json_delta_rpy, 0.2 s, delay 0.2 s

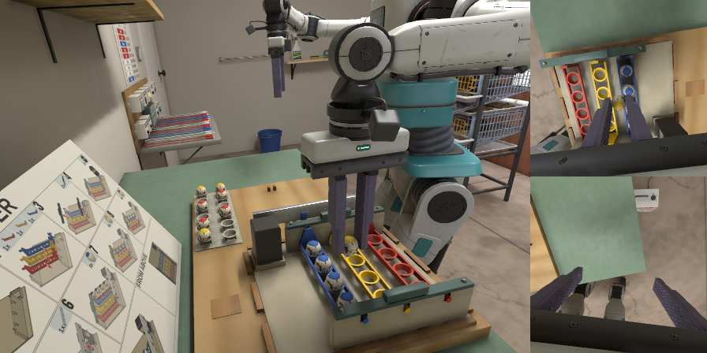R 430 -95 247, 0 0 -100, 0 -100 0, 128. L 271 592 120, 1 0 -100, 94 34 1, 25. Base. Camera 323 987 396, 15 -91 -39, -99 -13 -7

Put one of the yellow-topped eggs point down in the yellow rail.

{"left": {"position": {"x": -13.3, "y": 7.8, "z": -25.3}, "grip": 0.17}}
